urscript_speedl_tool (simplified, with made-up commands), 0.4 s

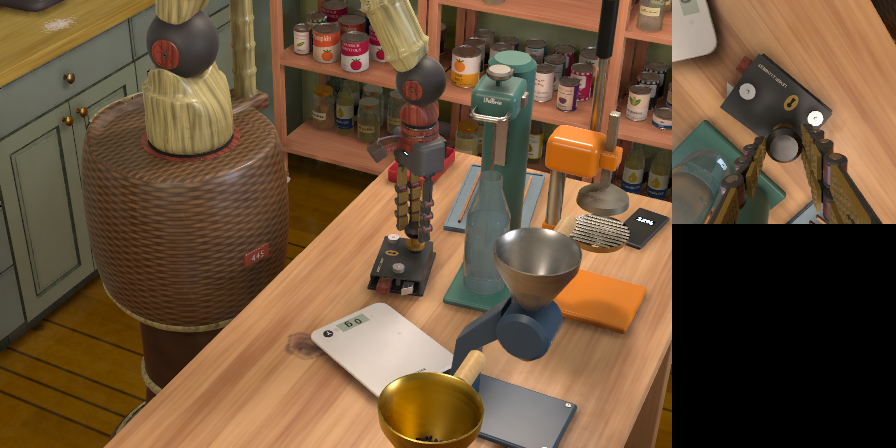R 134 1027 1627, 1 100 1, -46 0 89, 40. Camera 1116, 0 53 85, 100 1 0

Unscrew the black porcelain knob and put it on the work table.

speedl(in_tool([0.001, 0.000, -0.003, 0.01, 0.00, -2.05]), a=5)
rq_move(186)
